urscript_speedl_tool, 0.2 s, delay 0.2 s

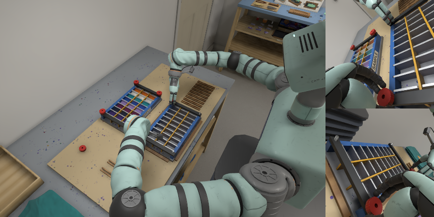R 88 711 721, 0 100 0, -21 0 -98, 32, tips 12 17 104, 20 62 105, 5 62 105. L -48 711 504, 0 100 1, 4 1 -100, 32, tips 13 -17 104, 20 -62 105, 5 -62 105. Base. Camera 784, 4 73 68, 100 -5 0

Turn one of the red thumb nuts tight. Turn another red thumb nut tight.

speedl(in_tool([0.000, -0.006, -0.001, 0.00, 0.00, 0.00]), a=5) # right
rq_move(183) # right
set_thumb([0.000, 0.010, 0.000]) # right
set_index([0.000, -0.010, 0.000]) # right
set_middle([0.000, -0.010, 0.000]) # right
speedl(in_tool([0.000, 0.008, 0.003, -0.03, 0.00, 0.00]), a=5) # left
rq_move(181) # left
set_thumb([0.000, -0.010, 0.000]) # left
set_index([0.000, 0.019, 0.000]) # left
set_middle([0.000, 0.010, 0.000]) # left
set_base([0.000, 0.000, 0.00])
